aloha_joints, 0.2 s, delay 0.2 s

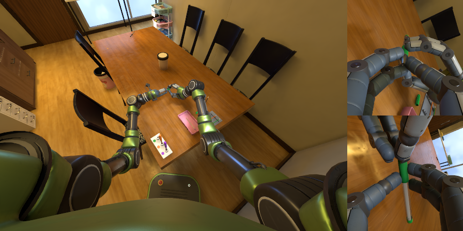R joints -14 33 73 33 -87 -25, 730 92 122, 55 79 -29, 45 1 89, 5, tips 0 -12 145, 12 10 147, -12 9 146. L joints 10 15 84 101 -71 62, 702 120 132, 70 -62 -35, -15 -61 78, 0, tips 0 8 144, 12 -10 147, -12 -2 144. Torso joints 519. Base. Camera 104 7 741, 54 5 -84, 9 -100 0
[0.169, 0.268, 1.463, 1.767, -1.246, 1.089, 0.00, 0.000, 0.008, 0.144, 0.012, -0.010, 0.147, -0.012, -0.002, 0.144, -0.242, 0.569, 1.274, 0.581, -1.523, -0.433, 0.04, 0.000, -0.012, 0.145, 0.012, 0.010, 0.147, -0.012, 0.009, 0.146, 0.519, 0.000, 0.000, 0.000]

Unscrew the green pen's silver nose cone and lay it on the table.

[0.129, 0.189, 1.538, 1.897, -0.903, 1.403, 0.00, 0.000, 0.007, 0.144, 0.012, -0.009, 0.147, -0.012, -0.002, 0.144, -0.242, 0.570, 1.272, 0.582, -1.523, -0.434, 0.00, 0.000, 0.003, 0.138, 0.012, -0.004, 0.140, -0.012, -0.003, 0.141, 0.519, 0.000, 0.000, 0.000]
